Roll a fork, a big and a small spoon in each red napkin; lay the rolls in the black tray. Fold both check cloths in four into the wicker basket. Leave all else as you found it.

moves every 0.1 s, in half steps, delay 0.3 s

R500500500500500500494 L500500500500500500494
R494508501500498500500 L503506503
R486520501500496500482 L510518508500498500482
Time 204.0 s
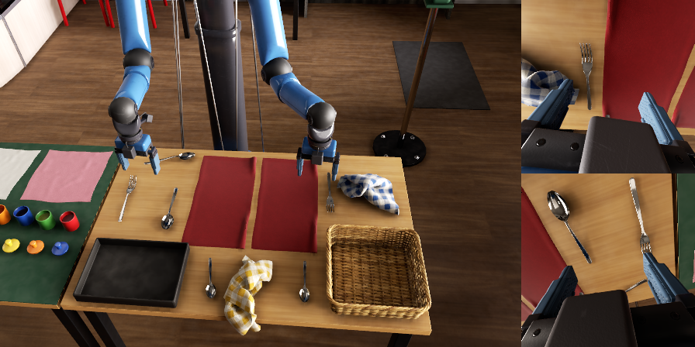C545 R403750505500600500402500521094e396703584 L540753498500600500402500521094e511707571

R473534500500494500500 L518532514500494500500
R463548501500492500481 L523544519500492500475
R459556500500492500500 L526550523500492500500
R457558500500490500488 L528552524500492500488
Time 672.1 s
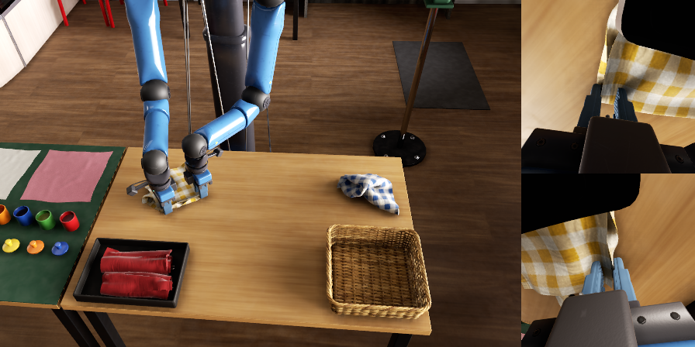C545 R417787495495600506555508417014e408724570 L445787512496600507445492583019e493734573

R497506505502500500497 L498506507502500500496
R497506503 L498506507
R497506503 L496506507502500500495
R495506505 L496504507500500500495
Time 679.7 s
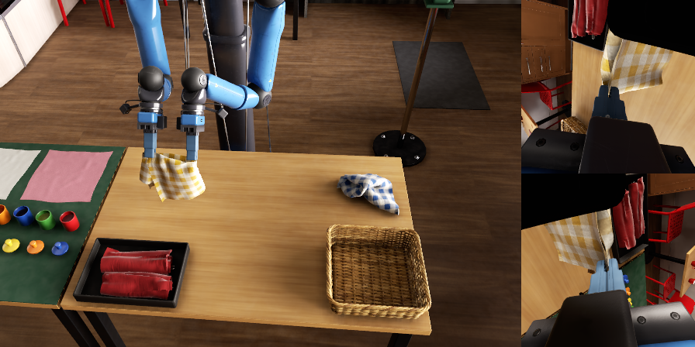C545 R414733500493577437492437423004e405736599 L446733496493578438509563577002e494736579

R496480460498506500500 L497480453498504500500
R496480458498506500500 L495480452498504500500
R498482457498504500500 L497480451496504501500
R498482457498504500500 L497482451498506500500
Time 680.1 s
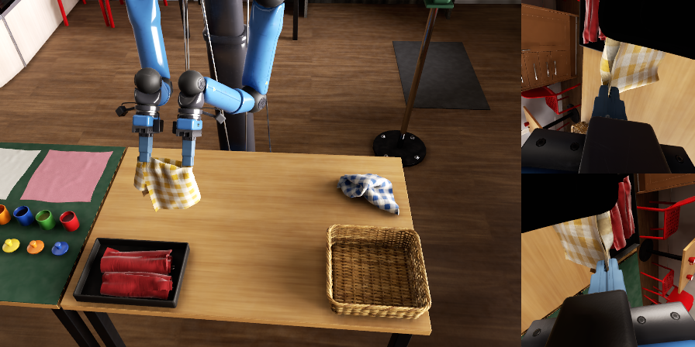C545 R412728489490576436488435425004e407732587 L445728484491577437512564576002e488733569

R497482455498506500500 L497484451498506500500
R497484455498506500500 L496484450498504500500
R497486455498504500500 L498486449498504500500
R497486453498504499500 L496486450498506500500
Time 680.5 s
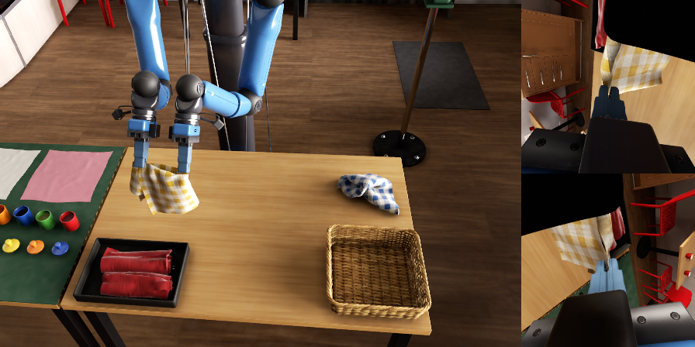C545 R412724481488576436486435426004e408730580 L443724475488576436514565575002e486730563

R497486453498506499500 L496486450
R497486453 L496486448500504500500
R497486453500504500500 L498488447500506500500
R497488453500506500500 L496488448500506500500
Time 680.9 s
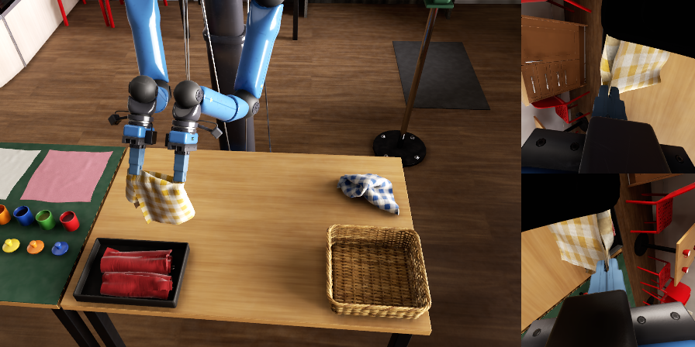C545 R411721470485575436483434427004e409725571 L442721463486575436517566573002e484726555

R499488453 L498488447500504500500
R498488451500504500500 L497488445498504500500
R498488451500506500500 L497490445498504500500
R498488451 L495490446500506500500
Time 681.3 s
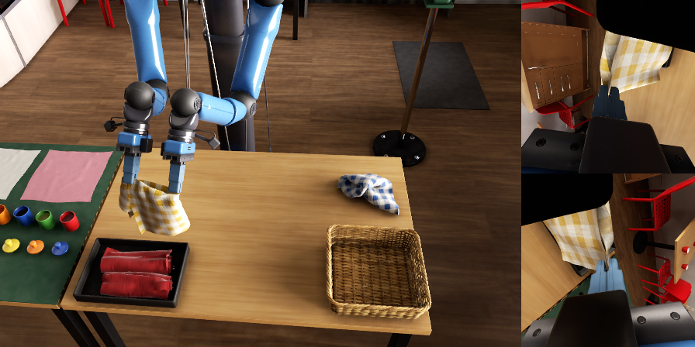C545 R410719460483575436480434428004e410719563 L441719451483576437520565573002e482721546

R498490449500504500500 L497490445500506500500
R498490447500506500500 L499490443500504500500
R498492449 L497490443500504500500
R499492455498504500500 L498492449500504500500
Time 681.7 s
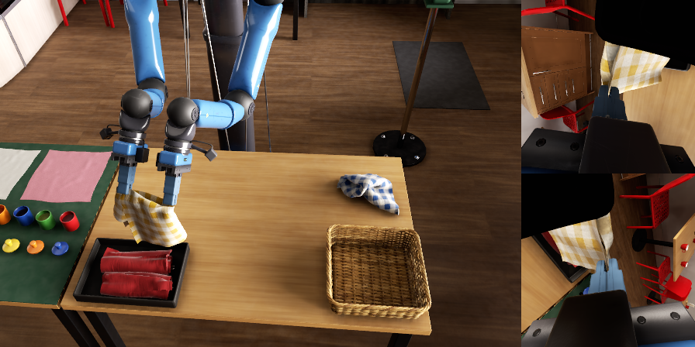C545 R409716448481575437478434428004e411712554 L440717439481575437523566572002e480714537

R499494461498504500500 L498494457499504502500
R499494471 L498494467
R499496480500502500500 L499496478500502500500
hold
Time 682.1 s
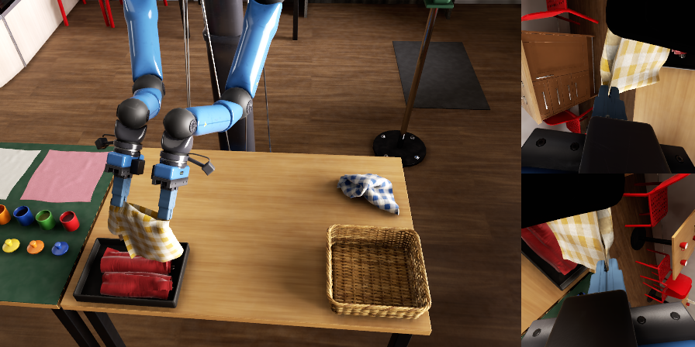C545 R408715436478575438475434429004e411702544 L439715425479576438525565571002e480704527

R500498500 L500498498
L500498502
hold
hold
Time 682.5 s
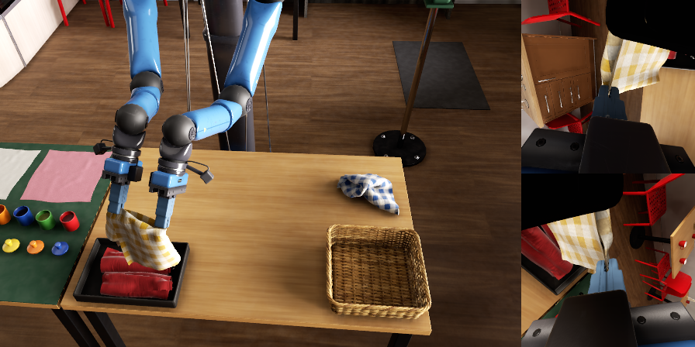C545 R408714432477575438474434429004e412699542 L439715421478576439526565571002e479701525

hold
B500501500
B500506502
B500515506
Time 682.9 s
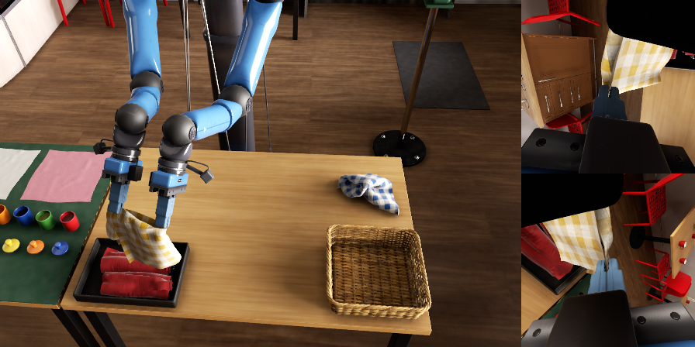C545 R408714432477575438474434429004e412699542 L439714421478576438526565571002e479701525

B500524509
B499533512
B499540515
B499546517
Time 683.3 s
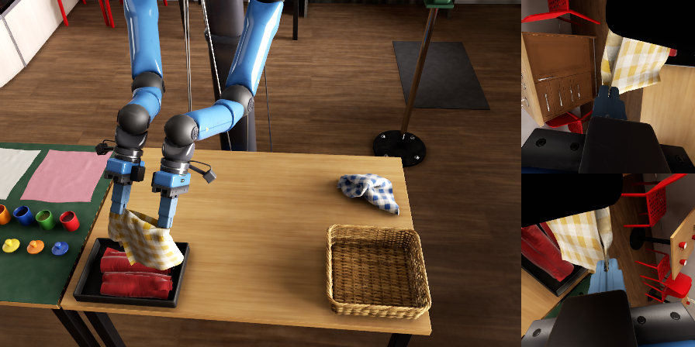C545 R411714431478575438475434429004e415699541 L442714420479576438526565571002e483701525

B499551519
B499555520
B498558522
B498560523
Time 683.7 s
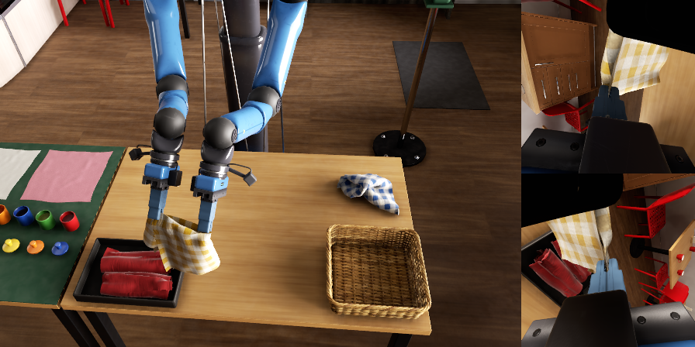C545 R438714426480575437478434428004e436699536 L469715416481576437522565572002e504701523

B498561523
R502498501 B499561523
B498560522
B498557521
